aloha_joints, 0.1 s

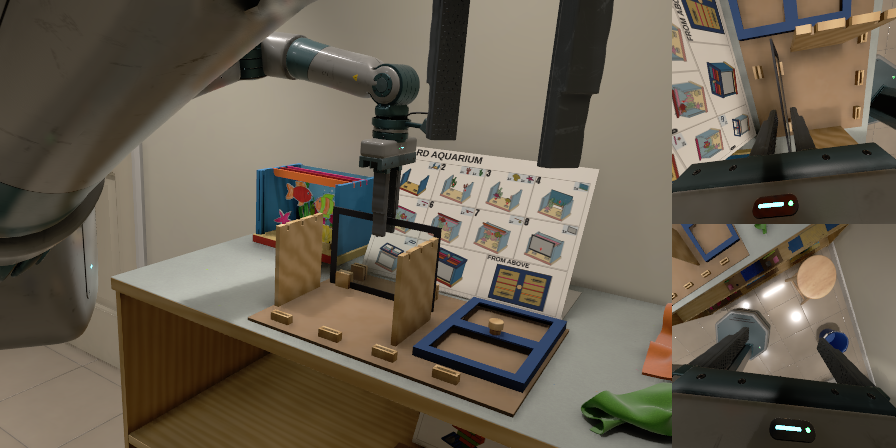R joints 145 63 -106 111 -54 112 -128, 419 -385 384, 0 -1 -100, 0 -100 1, 128. L joints 113 35 -111 99 -73 80 4, 619 193 143, 0 0 -100, -81 -58 0, 24. Torso joints 606. Base. Camera 174 -728 423, 34 90 -26, 94 -34 5
[1.970, 0.613, -1.942, 1.723, -1.274, 1.398, 0.077, 0.19, 2.533, 1.095, -1.846, 1.935, -0.947, 1.962, -2.240, 1.00, 0.606, 0.000, 0.000, 0.000]

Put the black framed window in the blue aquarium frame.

[1.959, 0.616, -1.945, 1.732, -1.287, 1.384, 0.085, 0.19, 2.533, 1.096, -1.846, 1.935, -0.947, 1.962, -2.240, 1.00, 0.606, 0.000, 0.000, 0.000]
